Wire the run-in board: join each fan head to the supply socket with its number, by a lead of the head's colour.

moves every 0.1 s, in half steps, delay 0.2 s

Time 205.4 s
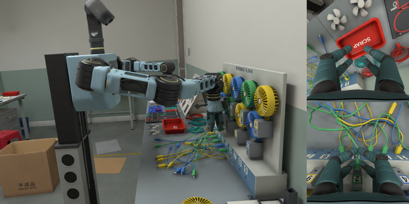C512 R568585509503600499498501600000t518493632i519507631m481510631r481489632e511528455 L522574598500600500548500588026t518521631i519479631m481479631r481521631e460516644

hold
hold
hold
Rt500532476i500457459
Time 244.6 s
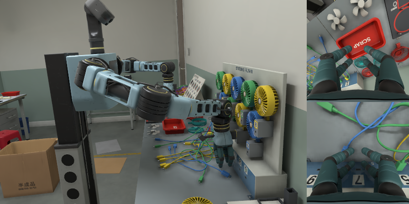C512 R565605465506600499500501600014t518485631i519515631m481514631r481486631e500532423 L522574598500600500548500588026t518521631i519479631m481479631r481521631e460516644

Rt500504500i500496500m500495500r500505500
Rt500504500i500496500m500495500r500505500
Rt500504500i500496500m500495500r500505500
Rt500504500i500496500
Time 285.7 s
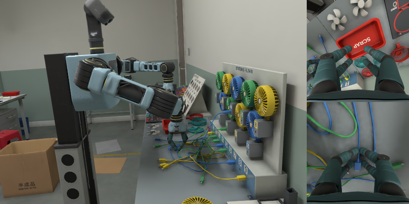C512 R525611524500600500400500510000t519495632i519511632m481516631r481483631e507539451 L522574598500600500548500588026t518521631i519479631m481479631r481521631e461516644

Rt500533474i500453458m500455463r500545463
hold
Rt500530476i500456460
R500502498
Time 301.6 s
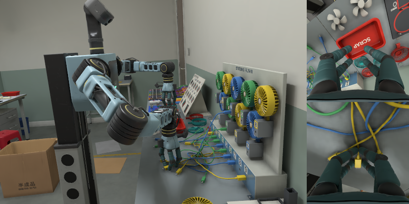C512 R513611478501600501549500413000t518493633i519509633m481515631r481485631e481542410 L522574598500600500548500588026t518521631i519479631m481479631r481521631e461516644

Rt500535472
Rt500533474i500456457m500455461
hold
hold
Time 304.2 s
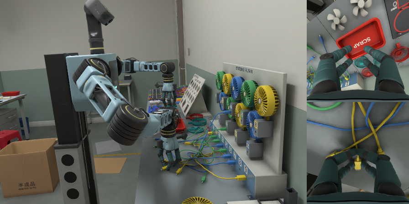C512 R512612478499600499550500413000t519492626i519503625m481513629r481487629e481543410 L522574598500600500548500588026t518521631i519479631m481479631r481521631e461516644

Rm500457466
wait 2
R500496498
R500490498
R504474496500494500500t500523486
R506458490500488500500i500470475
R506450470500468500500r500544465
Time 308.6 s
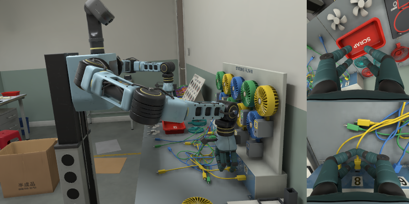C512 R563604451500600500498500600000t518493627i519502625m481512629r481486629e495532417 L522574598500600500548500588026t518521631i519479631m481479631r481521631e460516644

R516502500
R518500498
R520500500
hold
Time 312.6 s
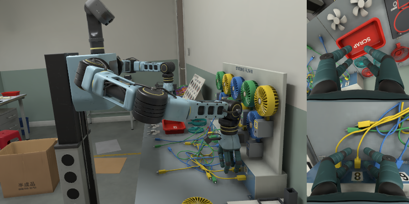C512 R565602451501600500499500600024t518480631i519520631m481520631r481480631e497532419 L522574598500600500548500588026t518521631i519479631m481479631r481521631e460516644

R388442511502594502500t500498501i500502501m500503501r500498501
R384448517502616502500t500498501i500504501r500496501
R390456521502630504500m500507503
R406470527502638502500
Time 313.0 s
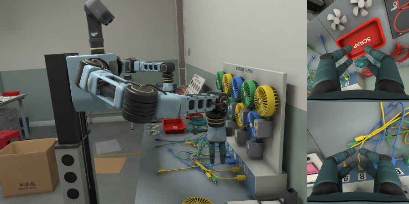C512 R553594452502600500526500596005t518488629i519509628m481510628r481490629e489528409 L522574598500600500548500588026t518521631i519479631m481479631r481521631e460516644

R422484531502640502500i500502501r500498501e476498484
R436492535502642502500e484500490
R442498534502642502500e492502496
R444500534502642502500
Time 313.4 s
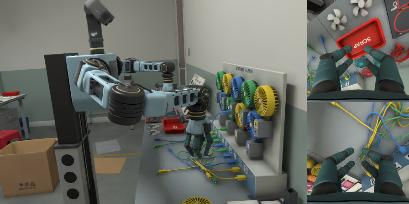C512 R537588456501600500583499556016t518484631i519516631m481517631r481484631e482527403 L522574598500600500548500588026t518521631i519479631m481479631r481521631e461516644

R444502534502642502500
R446508534502642500500
R446516536500642500500
R446524534500640500500
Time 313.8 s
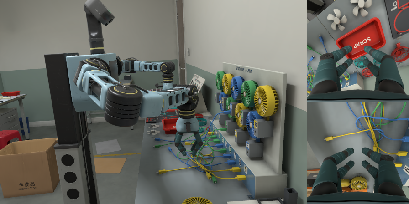C512 R529588461501600500599499484017t518484631i519517631m481517631r481483631e480527402 L522574598500600500548500588026t518521631i519479631m481479631r481521631e461516644

R446530534500638500500
R446538530502624500500e494522506
R446544524502604500500
R448550514502574500500
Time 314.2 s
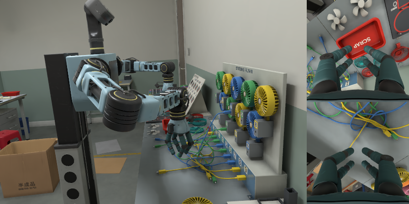C512 R521592466500600499562499421017t518484631i519517631m481517631r481483631e479531403 L522574598500600500548500588026t518521631i519479631m481479631r481521631e461516644

R452552506500546500500
R462544500
R472534498500510500500
R482522498
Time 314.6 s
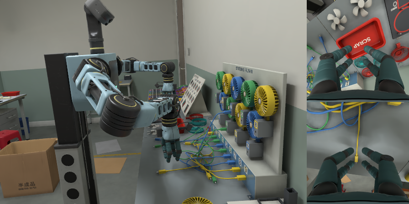C512 R513599470500600500519500402017t518484631i519517631m481517631r481483631e477534403 L522574598500600500548500588026t518521631i519479631m481479631r481521631e461516644

hold
hold
hold
hold
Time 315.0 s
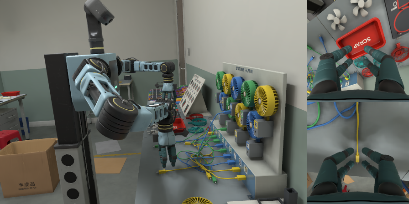C512 R510603469500600500515500401017t518484631i519517631m481517631r481483631e475535402 L522574598500600500548500588026t518521631i519479631m481479631r481521631e461516644

hold
hold
R498500500
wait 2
R498516502
R498530504500498498500
R500542502
R500542500t500505500i500495500m500494500r500505500
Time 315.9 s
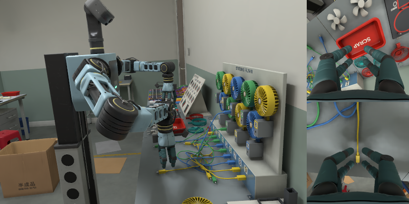C512 R509605470500600500515500401017t518484631i519517631m481517631r481483631e475536402 L522574598500600500548500588026t518521631i519479631m481479631r481521631e461516644

R498534500
R498524500i500495500r500505500
Rt500505500i500495500m500494500r500505500
Rt500505500i500495500m500499500r500501500
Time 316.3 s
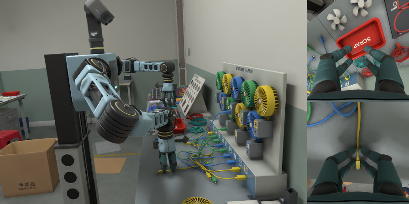C512 R510611470501600500516499401009t518488631i519513631m481513631r481487631e475538404 L522574598500600500548500588026t518521631i519479631m481479631r481521631e461516644

Rt500505500i500495500
Rt500505500i500495500
Rt500505500i500495500
Rt500506500i500494500
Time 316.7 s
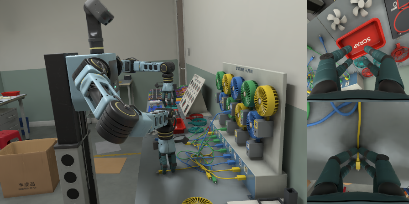C512 R510611470501600499516499401000t518492631i519509631m481513632r481487631e475539404 L522574598500600500548500588026t518521631i519479631m481479631r481521631e461516644

Rt500507499i500493499
Rt500504498i500495498m500496499r500503499
Rt500517491i500475486m500476489r500523489
Rt500528481i500459469m500460473r500539474
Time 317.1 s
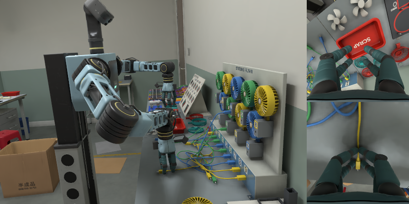C512 R510611470502600500516499401000t518494633i519509633m481513632r481487632e475539404 L522574598500600500548500588026t518521631i519479631m481479631r481521631e461516644

Rt500536472i500452454m500453458r500547459
hold
hold
R498500500t500532475i500454455
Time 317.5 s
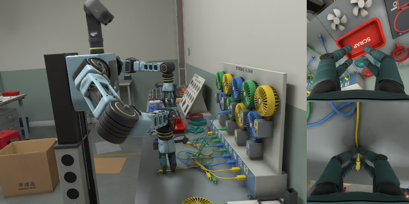C512 R510611470501600499516499401000t518497631i519506632m481511631r481490631e475539404 L522574598500600500548500588026t518521631i519479631m481479631r481521631e461516644

R500492500
R506474500502496500500
R516454498502492500500
R530436494500472500500
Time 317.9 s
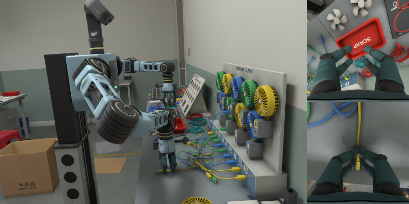C512 R510611470501600500516499401000t518498630i519506632m481511631r481490631e475539404 L522574598500600500548500588026t518521631i519479631m481479631r481521631e461516644

R542428488500446500500
R554428482498414502500
R560432475498386502500
R560440481498368502500e528466504
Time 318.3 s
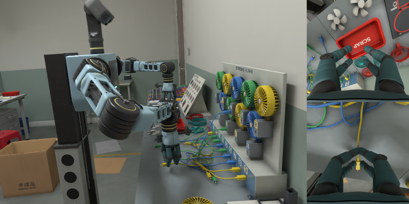C512 R515602469501600500532500405000t518498630i519506632m481511631r481490631e476536403 L522574598500600500548500588026t518521631i519479631m481479631r481521631e461516644

R558448490500358502500e532468508
R556454498500354500500
R554458506500354500500
R554460512500354500500
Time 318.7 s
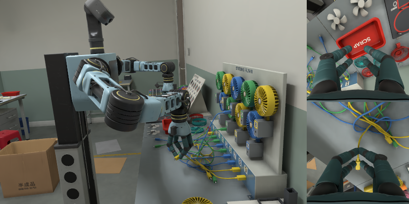C512 R524593466500600500585500447000t518498630i519506632m481511631r481490631e480531404 L522574598500600500548500588026t518521631i519479631m481479631r481521631e461516644

R554462516500352500500
R556466522500352500500r500545460
R556470528500352500500
R558472533500354500500e550484542
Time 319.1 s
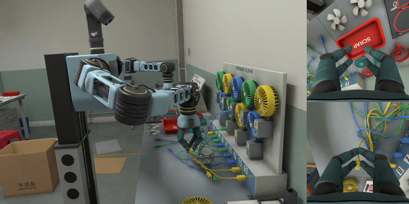C512 R533587468500600500597500523000t518498630i519506632m481511631r481490631e486528407 L522574598500600500548500588026t518521631i519479631m481479631r481521631e461516644

R560474535500356498500
R574478533500366498500
R588482529500378498500
R598492523500402496500
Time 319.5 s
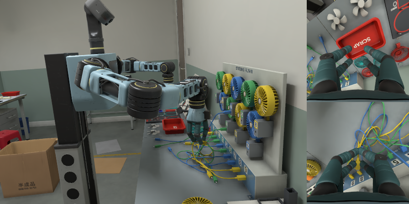C512 R542582473500600500554500584000t518498630i519506632m481511631r481490631e493526413 L522574598500600500548500588026t518521631i519479631m481479631r481521631e461516644

R600502515500428496500
R584512507500456496500
R560516503500476496500
R534514500
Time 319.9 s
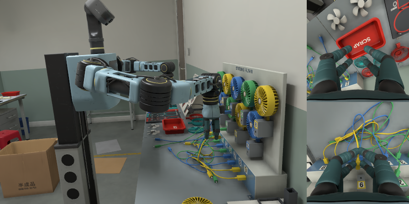C512 R557582477500600500505500600000t518498630i519506632m481511631r481490631e501525422 L522574598500600500548500588026t518521631i519479631m481479631r481521631e460516644

R516508498
R506504498
hold
hold
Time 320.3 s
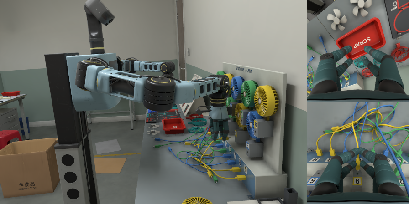C512 R563584477501600500498500600000t518498630i519506632m481511631r481490631e504525428 L522574598500600500548500588026t518521631i519479631m481479631r481521631e460516644

hold
R508498498500502504500
R518498498500502506500
R522500498500502506500
R522502498
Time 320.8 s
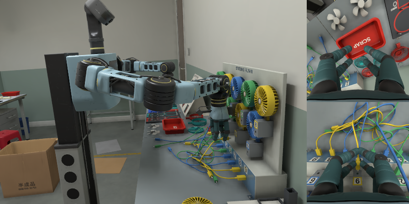C512 R564584477501600500498500600000t518498630i519506632m481511631r481490631e505526428 L522574598500600500548500588026t518521631i519479631m481479631r481521631e460516644

R520506498
R518506498
R516506498
R516502498
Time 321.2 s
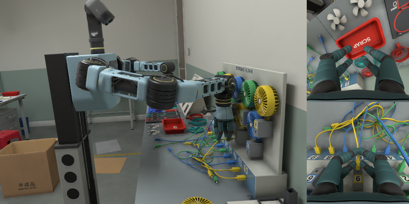C512 R568584477498600500499500600000t518498630i519506632m481511631r481490631e506525432 L522574598500600500548500588026t518521631i519479631m481479631r481521631e460516644

R518502498
R520500498m500454459
R518502498
hold
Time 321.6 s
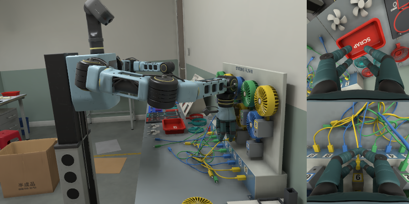C512 R570585477498600500499500600000t518498630i519506632m481511631r481490631e508526435 L521574598500600500548500588026t518521631i519479631m481479631r481521631e460516644

hold
hold
hold
R508500498
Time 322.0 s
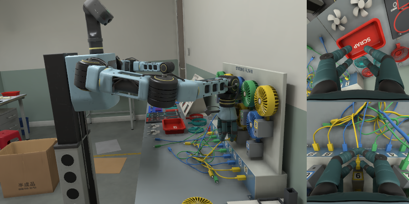C512 R571585477498600500499500600000t518498630i519506632m481511631r481490631e508525436 L521574598500600500548500588026t518521631i519479631m481479631r481521631e461516644

R506498498
R508498498
R512498498
R512502498
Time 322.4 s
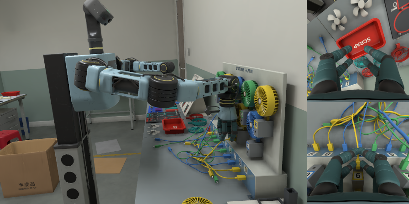C512 R571585477498600500499500600000t518498630i519506632m481511631r481490631e508525436 L521574598500600500548500588026t518521631i519479631m481479631r481521631e461516644

R512504498
R512506498
R512508498
R512506498
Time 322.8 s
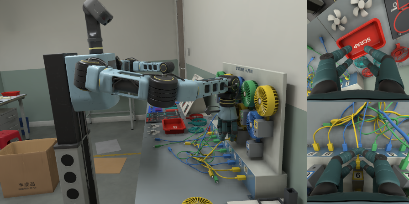C512 R571585477498600500499500600000t518498630i519506632m481511631r481490631e508525437 L521574598501600500548500588026t518521631i519479631m481479631r481521631e461516644

hold
R512504498
R512502498
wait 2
R502502498
R494500498
R492500498
hold
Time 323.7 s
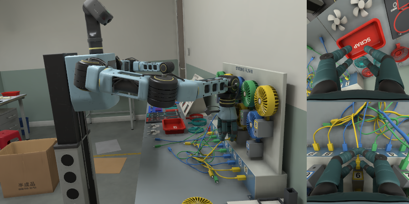C512 R571585477498600500499500600000t518498630i519506632m481511631r481490631e508525437 L521574598500600500548500588026t518521631i519479631m481479631r481521631e461516644

Rt501531475
hold
hold
hold
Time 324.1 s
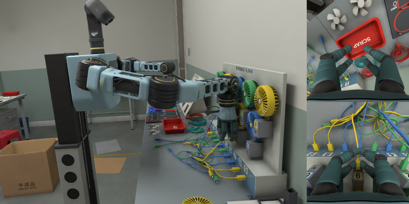C512 R571585477499600500499500600000t518498630i519507632m481511631r481490631e508526435 L522574598500600500548500588026t518521631i519479631m481479631r481521631e461516644

R498500500t500528479i500457461m500457464r500542465
R500500500t500512491i500474482m500473483r500526484
R502500500t500492499i500501496m500497497r500502497
Rt500485501i500511499m500507500r500492500
Rm500508500r500492500
R500498498t500491502m500508501r500492501
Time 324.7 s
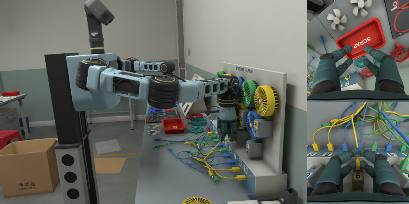C512 R571585477499600500499500600000t519495630i519506631m481511631r481489631e508526435 L522574598500600500548500588026t518521631i519479631m481479631r481521631e460516644

Ri500505501m500504500r500496501
Rm500501500r500499500
R494494498m500499500r500501500e504488500
R492488498e502488496
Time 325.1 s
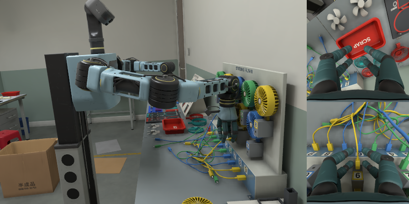C512 R571585477498600500499500600018t519483631i519517631m481519631r481481631e508526435 L522574598500600500548500588026t518521631i519479631m481479631r481521631e460516644

R480476498
R464466496500498500500m500499500r500501500
R434460493500490500500
R406462485500478500500
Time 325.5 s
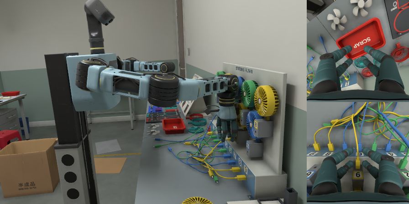C512 R570583477499600500499500600019t519482631i519518631m481518631r481481631e508524434 L522574598500600500548500588026t518521631i519479631m481479631r481521631e460516644

R378470475500462500500
R364482459500446502500
R379500433498428506500
R409518407496412512500
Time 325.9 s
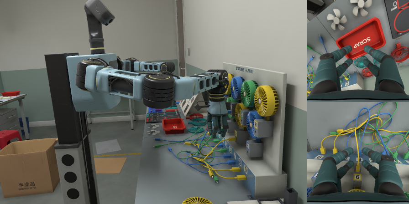C512 R559578476500600500490500599019t519482631i519518631m481518631r481482631e503523424 L522574598500600500548500588026t518521631i519479631m481479631r481521631e460516644

R453538376490398520500
R487554356484388524500e462492462
R509562346480386522500
R517566350478392520500
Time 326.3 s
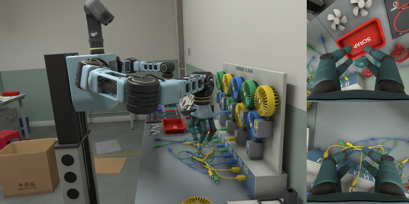C512 R543579463497600497450501586019t519482631i519518631m481518631r481482631e492523410 L522574598500600500548500588026t518521631i519479631m481479631r481521631e460516644

R515566378478410514500
R511566412482432508500
R508558450488456504500
R506546478
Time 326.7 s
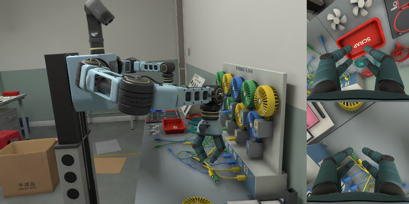C512 R545589441491598483411500545019t519482631i519518631m481518631r481482631e488522407 L522574598500600500548500588026t518521631i519479631m481479631r481521631e460516644

R504530496
hold
R500508502
R498502500
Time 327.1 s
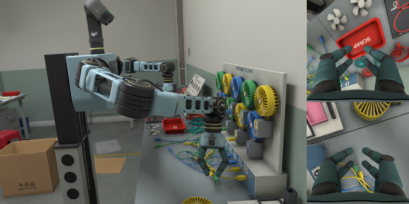C512 R547597435493597476404499527019t519482631i519518631m481518631r481482631e488524407 L522574598500600500548500588026t518521631i519479631m481479631r481521631e460516644

hold
hold
R498514500
R500528502
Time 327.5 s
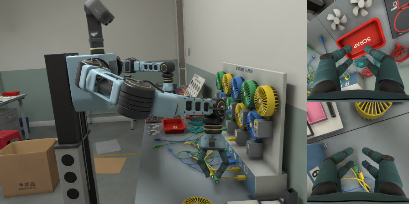C512 R547598435493597476404500527019t519482631i519518631m481518631r481482631e488525408 L522574598500600500548500588026t518521631i519479631m481479631r481521631e460516644

R502546504500498500500
R506556506
R510554510500494498500
R514544516500492498500
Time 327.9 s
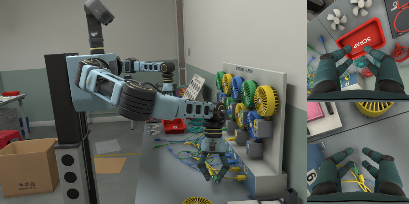C512 R547603435493597476404500527019t519482631i519518631m481518631r481482631e489526409 L522574598500600500548500588026t518521631i519479631m481479631r481521631e460516644

R518530520500490498500
R518518526500490500500
R514510528500490500500
R510504530500492500500
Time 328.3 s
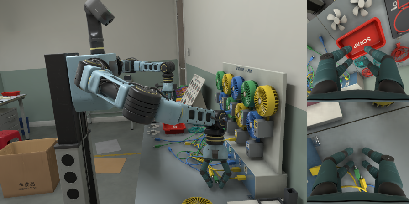C512 R550610437494597476403500523019t519482631i519518631m481518631r481482631e491530412 L522574598500600500548500588026t518521631i519479631m481479631r481521631e460516644

R506504528500492500500
R504504524
R502504516
hold
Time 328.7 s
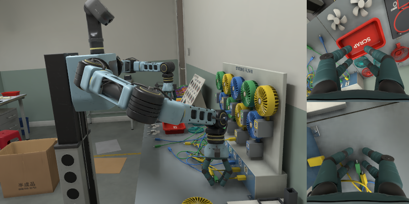C512 R552610442495597476402500519019t519482631i519518631m481517631r481483631e494531415 L522574598500600500548500588026t518521631i519479631m481479631r481521631e461516644

hold
Rt500506500i500495500m500496501r500504501
Rm500496500
Rt500506500i500495500m500495500r500504500
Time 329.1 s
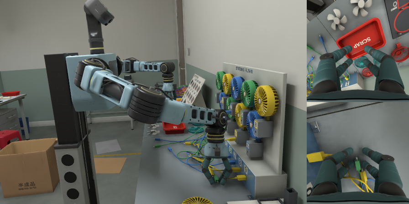C512 R552610443495597476402500518019t519482631i519518631m481517631r481483631e495531416 L522574598500600500548500588026t518521631i519479631m481479631r481521631e461516644

Rt500506500i500495500m500494500r500506500
Rt500506500i500495500m500495500
Rt500506500i500495500m500500499r500501500
Rt500506500i500495500m500500499
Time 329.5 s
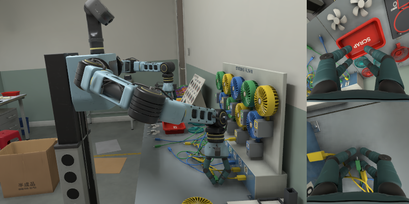C512 R552610444496597476402500518005t519490631i519512631m481513631r481487631e495531416 L522574598500600500548500588026t518521631i519479631m481479631r481521631e461516644

Rt500506499i500495500r500500499
Rt500506500i500495500
Rt500505499i500493499m500501500
Rt500504499i500492499m500501500
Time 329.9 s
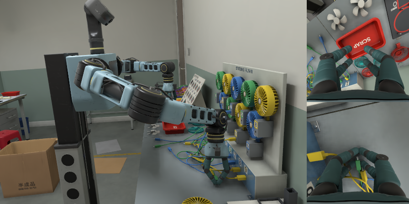C512 R552610444496597476402500518000t519496632i519509632m481513631r481487631e495531416 L522574598500600500548500588026t518521631i519479631m481479631r481521631e461516644

Rt500507497i500491496m500495499r500505499
Rt500517490i500475485m500479490r500521490
Rt500528480i500460469m500464476r500536476
Rt500535472i500453454m500456463r500544463
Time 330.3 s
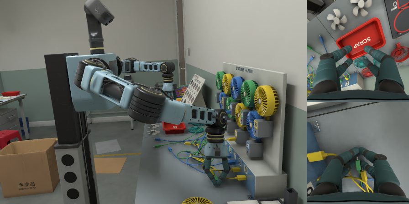C512 R552610444496597476402500518000t519496633i519508633m481513630r481487631e495531416 L522574598500600500548500588026t518521631i519479631m481479631r481521631e461516644

hold
hold
R490500498500504500500
R484500496500508500500
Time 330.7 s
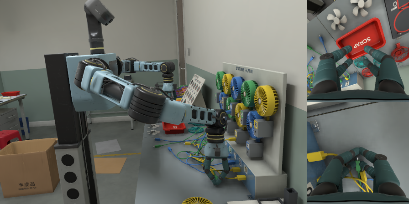C512 R552610444496597476402500518000t519499631i519507632m481510630r481489630e495531416 L522574598500600500548500588026t518521631i519479631m481479631r481521631e461516644

R468498494500520500500
R456496494500530500500
R442496496500544500500e480492476
R434496501500552500500
